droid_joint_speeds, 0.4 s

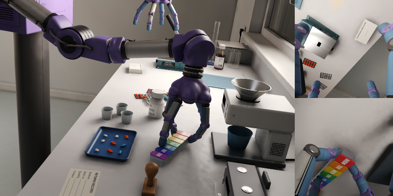R joints 57 1 44 33 -124 62, 772 -318 24, 2 -19 -98, 93 -35 8, 36, tips 0 -27 177, 140 0 161, -1 28 178, -108 0 179. L joints -7 131 121 -77 75 -86, 444 406 231, 0 0 -100, 0 -100 0, 195, tips 0 110 179, 110 0 179, 0 -110 179, -110 0 179. Camera 901 -1202 478, -26 90 -36, 95 31 9

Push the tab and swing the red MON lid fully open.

[0.00, 0.00, -0.01, 0.00, 0.00, 0.00, 0.89, 0.000, 0.000, 0.000, -0.012, 0.000, 0.013, 0.000, 0.000, 0.000, 0.038, 0.000, 0.008, 0.00, 0.00, 0.00, 0.00, 0.00, 0.00, 0.00, 0.000, 0.000, 0.000, 0.000, 0.000, 0.000, 0.000, 0.000, 0.000, 0.000, 0.000, 0.000]
